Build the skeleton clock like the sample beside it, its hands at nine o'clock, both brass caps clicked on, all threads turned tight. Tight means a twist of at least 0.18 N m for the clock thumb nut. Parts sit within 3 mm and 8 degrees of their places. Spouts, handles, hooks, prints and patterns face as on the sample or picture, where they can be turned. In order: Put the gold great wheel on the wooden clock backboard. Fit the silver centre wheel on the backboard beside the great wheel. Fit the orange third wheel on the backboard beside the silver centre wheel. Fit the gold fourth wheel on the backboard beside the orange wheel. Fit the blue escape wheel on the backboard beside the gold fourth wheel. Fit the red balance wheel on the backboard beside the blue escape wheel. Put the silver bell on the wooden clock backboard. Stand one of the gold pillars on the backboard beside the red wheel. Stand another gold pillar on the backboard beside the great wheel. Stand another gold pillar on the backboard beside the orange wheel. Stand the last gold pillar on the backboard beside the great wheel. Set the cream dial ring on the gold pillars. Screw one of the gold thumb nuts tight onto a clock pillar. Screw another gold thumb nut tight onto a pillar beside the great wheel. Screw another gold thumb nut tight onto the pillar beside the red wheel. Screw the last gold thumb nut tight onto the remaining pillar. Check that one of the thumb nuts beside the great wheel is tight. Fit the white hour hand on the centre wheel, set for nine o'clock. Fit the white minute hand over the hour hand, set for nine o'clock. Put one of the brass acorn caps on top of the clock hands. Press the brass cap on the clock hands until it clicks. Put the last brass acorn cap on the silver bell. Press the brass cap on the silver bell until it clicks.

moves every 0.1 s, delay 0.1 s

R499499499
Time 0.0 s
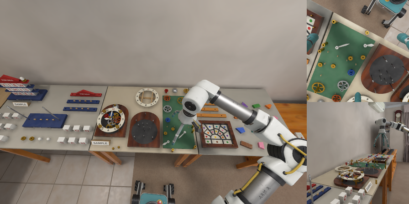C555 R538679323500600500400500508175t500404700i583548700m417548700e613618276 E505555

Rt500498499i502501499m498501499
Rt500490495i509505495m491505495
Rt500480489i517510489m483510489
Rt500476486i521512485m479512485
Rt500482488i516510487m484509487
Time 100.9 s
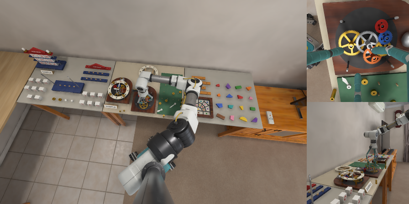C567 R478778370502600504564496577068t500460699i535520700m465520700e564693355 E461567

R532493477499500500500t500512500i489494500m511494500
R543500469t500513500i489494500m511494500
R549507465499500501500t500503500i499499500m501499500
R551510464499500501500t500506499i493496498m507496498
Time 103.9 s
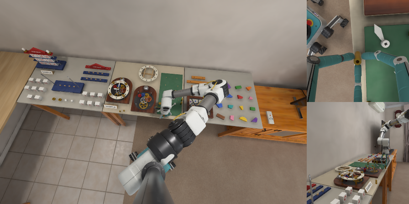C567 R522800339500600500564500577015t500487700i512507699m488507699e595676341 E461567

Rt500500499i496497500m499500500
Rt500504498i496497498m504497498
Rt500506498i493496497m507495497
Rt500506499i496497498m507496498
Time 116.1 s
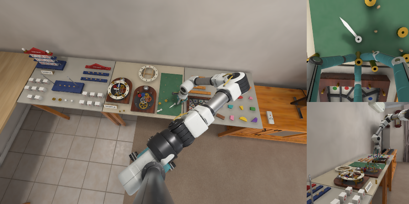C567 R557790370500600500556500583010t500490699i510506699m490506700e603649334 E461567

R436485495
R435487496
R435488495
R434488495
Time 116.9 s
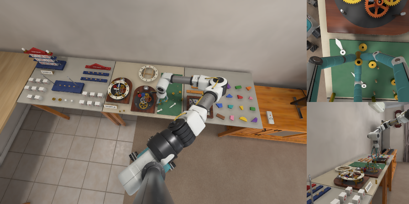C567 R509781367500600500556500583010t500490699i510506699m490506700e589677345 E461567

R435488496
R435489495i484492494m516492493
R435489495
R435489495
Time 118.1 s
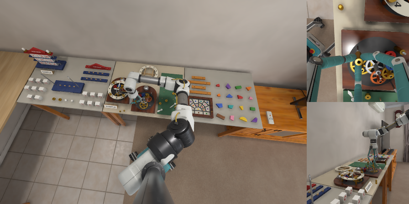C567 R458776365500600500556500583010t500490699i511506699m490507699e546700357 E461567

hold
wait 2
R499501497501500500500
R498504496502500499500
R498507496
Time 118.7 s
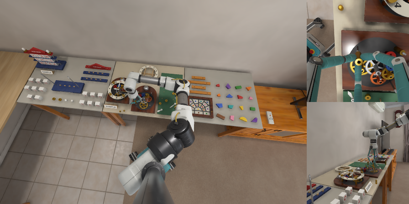C567 R458777365500600500556500583010t500490699i511506699m490507699e546700357 E461567

R498508497502500498500
R500509498
R500510499
R500516499
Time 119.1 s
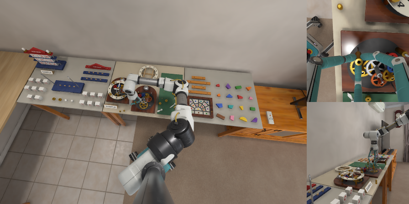C567 R457780364502600502555497583010t500490699i511506699m490507699e545701357 E461567

R500521498i483492493m516491493
R500526498
R500526499
R500522499
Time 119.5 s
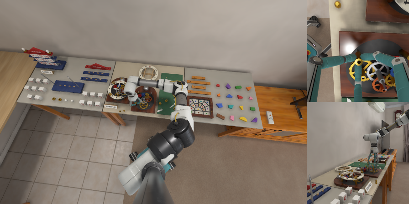C567 R457789364502600502555497583010t500490699i510507699m490506699e544705355 E461567

R500516499
R500509499
hold
hold
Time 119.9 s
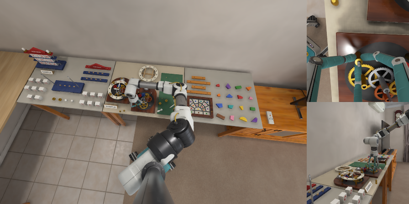C567 R458794364502600502555497583010t500490699i510507699m490506699e543706354 E461567

hold
Rt500508497i487493495m513494495
R500495498t500503499i496498499m504498499
R500484498t500499500i501500500m499500500
R504473498t500499500i501501500m499500500
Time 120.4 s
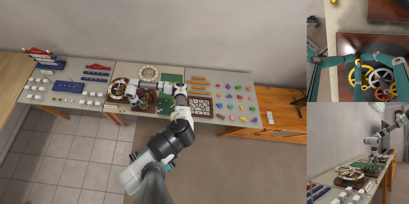C567 R458794364502600503555497583011t500490699i511507700m489507700e544706354 E461567

R519468495t500498500i501501500m499501500
R537469490t500498500i502501500m498501500
R552477486499500500500t500494500i503502499m495503500
R559486485t500492500i505502500m495503500
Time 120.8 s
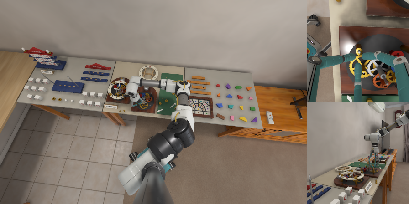C567 R464785363502600503555496583016t500487699i513508700m488507700e551701355 E461567

R561494484t500494500
R562498484499500500500
R562500484
R562501484
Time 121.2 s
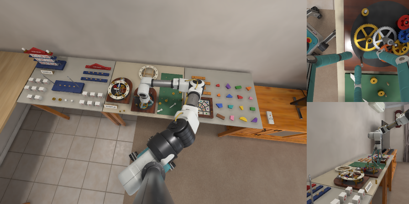C567 R488782357501600502555497583028t500480699i518510700m483510700e576689350 E461567

R561501484499500500500
R561501484
R562500485
R562500484
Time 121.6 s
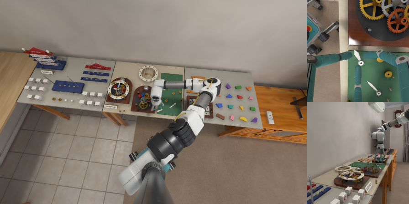C567 R510782352501600502555498583028t500480699i518510700m483510700e593674343 E461567

R562501484499500500500
R562501484
R562501485
R562502484
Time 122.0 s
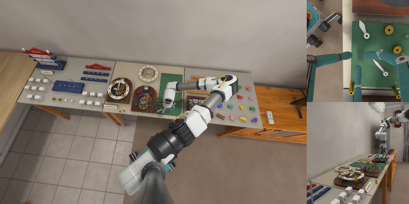C567 R529783347501600501555499583028t500480699i518510700m483510700e600659338 E461567

R561503484499500500500
R558505485
R549508488
R537510490
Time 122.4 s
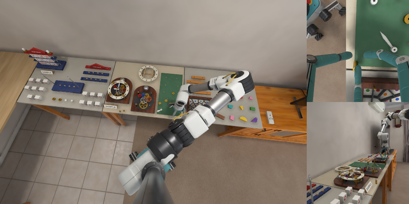C567 R554785342501600500555499583028t500480699i518510700m483510700e604639331 E461567

R522508493500500500500
hold
hold
hold
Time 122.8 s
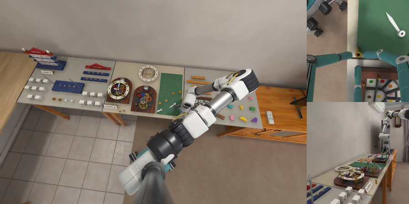C567 R561787340500600500555500583028t500480699i518510700m483510700e604637330 E461567

hold
hold
R499500499
R498500499
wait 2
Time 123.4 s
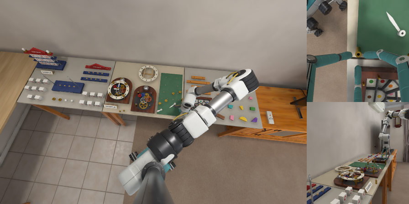C567 R561788340500600500555500583028t500480699i518510700m483510700e604638330 E461567

R499499498
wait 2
R500507499
R500515499
R500521499
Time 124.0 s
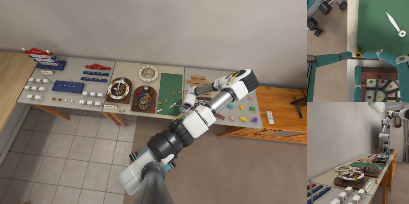C567 R561789341500600500555500583028t500480699i518510700m483510700e604640331 E461567

R499521499500500501500
R499517499
R499512499500500500500
R499506499
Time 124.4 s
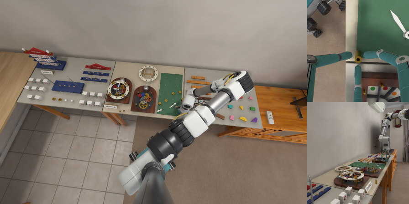C567 R561796340500600500555500583028t500480699i518510700m483510700e604645332 E461567

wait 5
R500499498
hold
hold
Rt500505500i495497500m505497500
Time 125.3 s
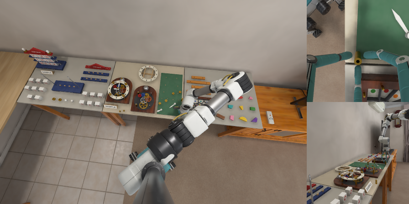C567 R561798340500600500555500583028t500480699i518510700m483510700e604647333 E461567

hold
Rt500505500m505497500
Rt500505500i495497500m505497500
Rt500505500m505497500
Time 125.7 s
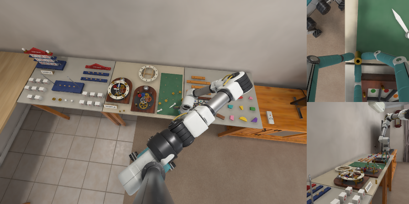C567 R561798340500600500555500583016t500485699i513508700m488507700e604647333 E461567

Rt500505500i495497500m505497500
Rt500502499i496497498m504498498
R499499499t500505497i492495496m508495496
hold
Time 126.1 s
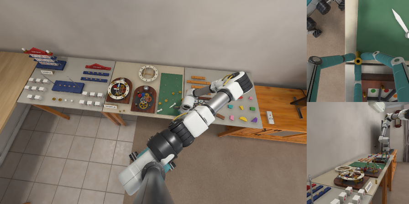C567 R561798341500600500555500583012t500487699i511506700m490506700e604647333 E461567

Rm507496497
Rt500505499m507497498
hold
hold
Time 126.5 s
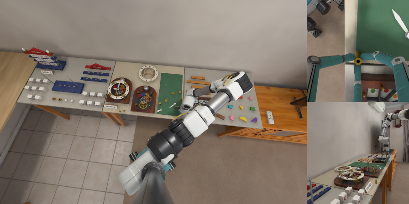C567 R561798341500600500555500583011t500488699i511506699m490505700e604647333 E461567

R498491499t500509497i488493495m512494495
R494483502t500512496i485491494m516492493
R483476511i484491494
R470475520i484490493
